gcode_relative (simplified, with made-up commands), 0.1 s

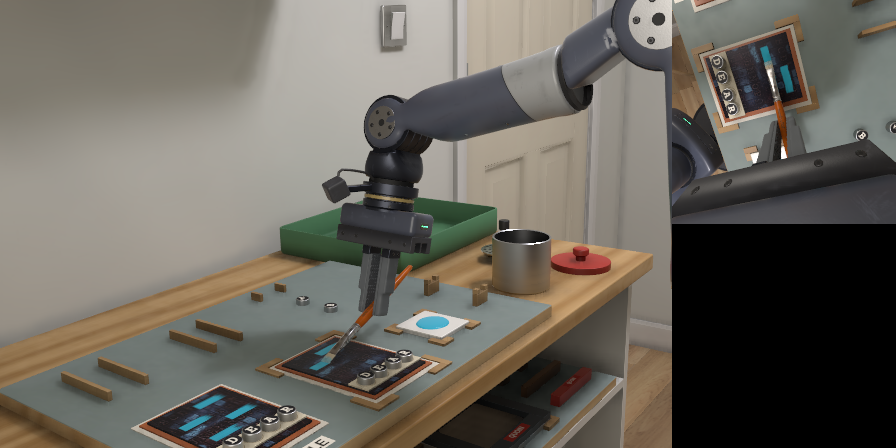R 466 -116 65, 13 22 -97, 90 -43 2, 11. Camera 297 832 414, 21 -95 -25, -98 -21 -4

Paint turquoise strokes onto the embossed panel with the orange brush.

G91 G1 X-2.6 Y-4.7 Z-0.5 A0.0 B0.0 C0.0 S0.4
